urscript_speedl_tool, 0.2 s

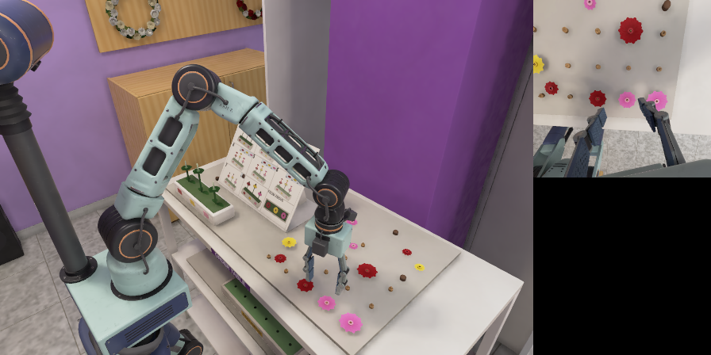R 117 716 642, -1 100 1, 84 1 -55, 71. Base. Camera 819, -2 53 85, 100 4 0

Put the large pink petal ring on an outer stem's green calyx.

speedl(in_tool([-0.062, 0.212, 0.062, 0.00, 0.00, 0.00]), a=5)
rq_move(125)
set_base([0.000, 0.000, 0.00])
